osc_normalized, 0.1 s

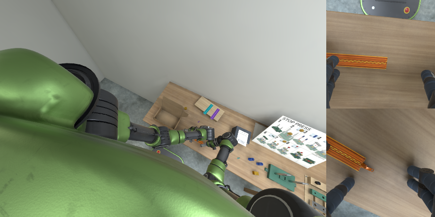R 370 -239 20, 0 -1 -100, 58 -81 1, 84, tips 0 -51 146, 12 50 147, -12 50 147. L 376 -78 42, 0 3 -100, 3 100 3, 126, tips 0 75 145, 12 -74 147, -12 -74 146. Base. Camera 87 28 981, 38 21 -90, 48 -88 0

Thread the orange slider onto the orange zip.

[-0.001, -0.031, 0.007, -0.007, 0.010, -0.063, -0.37, 0.000, 0.000, 0.000, 0.000, 0.000, 0.000, 0.000, 0.000, 0.000, -0.001, -0.028, -0.010, 0.000, 0.000, 0.000, -1.00, 0.000, 0.000, 0.000, 0.000, 0.000, 0.000, 0.000, 0.000, 0.000, 0.000, 0.000, 0.000]
